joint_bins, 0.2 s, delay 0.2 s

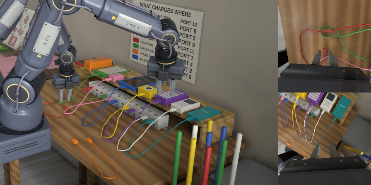R joints 44 13 14 89 -1 61 -68, 443 -445 263, 28 20 -94, 57 -82 0, 30. L joints -40 50 -29 116 -20 28 118, 394 135 51, 3 21 -98, 99 -16 0, 25. Torso joints 539. Base. Camera -403 -1260 696, 62 70 -35, 76 -65 5

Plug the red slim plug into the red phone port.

128 128 128 128 128 128 128 71 129 136 128 127 129 121 130 58 128 128 128 128
